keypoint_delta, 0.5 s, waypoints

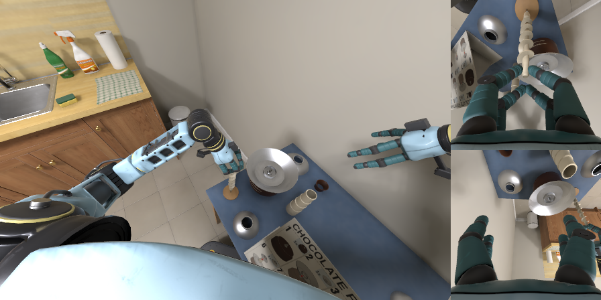R 417 352 262, -30 85 44, -83 0 -56, 112, tips 19 -66 131, 19 66 131, -19 66 131, -19 -66 131. L 39 472 277, 47 88 -4, 8 0 100, 6, tips 19 10 131, 19 -12 131, -19 -5 130, -19 5 130. Base. Camera 1503, 0 80 59, 100 0 0

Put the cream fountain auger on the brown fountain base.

R500500500m500500500r500500500 L500428499499500498501499509t500485493i500525487m500520487r500480488 B500500500
